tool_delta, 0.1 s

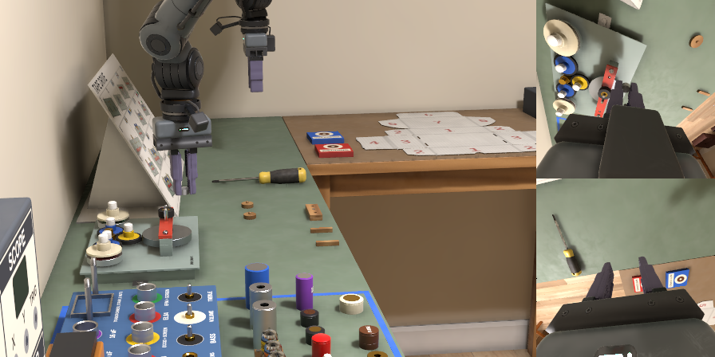R -34 343 2025, 0 100 0, -9 0 100, 46. L -153 426 1467, 0 100 0, 97 0 25, 14. Base. Camera 526, 0 27 96, 100 2 0

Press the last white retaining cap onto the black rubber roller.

R500500500 L474472494500500513486
